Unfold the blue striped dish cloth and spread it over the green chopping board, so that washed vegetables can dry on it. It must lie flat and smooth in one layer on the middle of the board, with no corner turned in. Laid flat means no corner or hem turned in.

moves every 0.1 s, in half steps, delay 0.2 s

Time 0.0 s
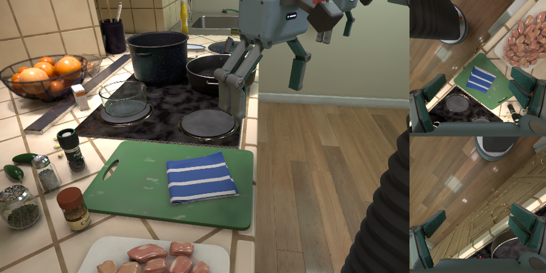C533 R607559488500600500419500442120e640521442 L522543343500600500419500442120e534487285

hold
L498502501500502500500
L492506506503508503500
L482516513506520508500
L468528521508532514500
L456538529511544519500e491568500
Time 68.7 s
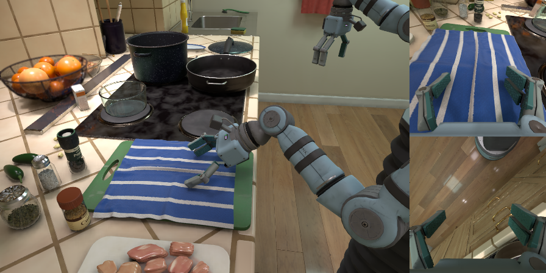C533 R607577488500600500419500442120e640539442 L490604381419558512508492599107e568588326

L523404492500514513500
L524402489500514513500
L522402490500514513500
L520408491500512513500
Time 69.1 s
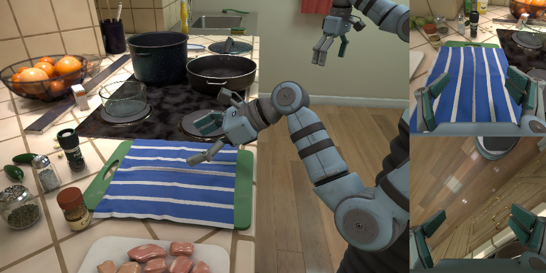C533 R607577488500600500419500442120e640539442 L493585380417553518516492598110e564586323

L513444494
L504482498499502503500
hold
L500500500
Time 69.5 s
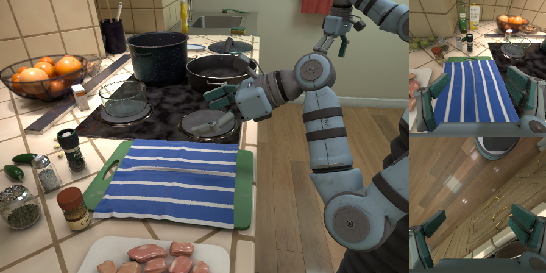C533 R607577488500600500419500442120e640539442 L498568378415547525525494597110e558583322

L500500500
hold
hold
hold
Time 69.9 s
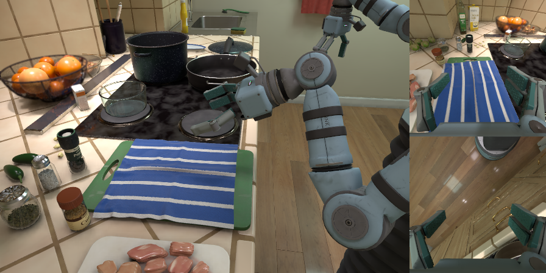C533 R607577488500600500419500442120e640539442 L497567378415546525525494597110e558583322

hold
hold
hold
hold
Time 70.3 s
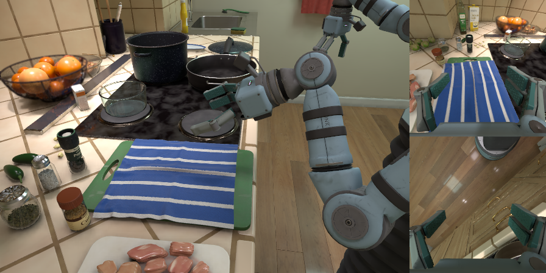C533 R607577488500600500419500442120e640539442 L497567378415546525525494597110e558583322

done
